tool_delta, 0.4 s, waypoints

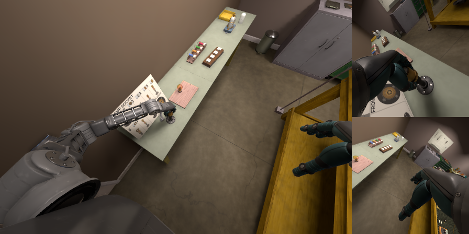R 300 280 49, 0 100 0, 57 0 82, 96, tips 15 -12 123, 21 106 124, 4 106 125, -13 107 122. L -45 768 390, -1 100 1, -76 0 -65, 38, tips 15 -23 124, 24 -75 125, 6 -76 125, -10 -40 63. Base. Camera 1747, 0 91 43, 100 0 0

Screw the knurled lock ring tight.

R500500500500500500500 L499499499501501571485t504467488i498518496m500519494r500500496 B500500500
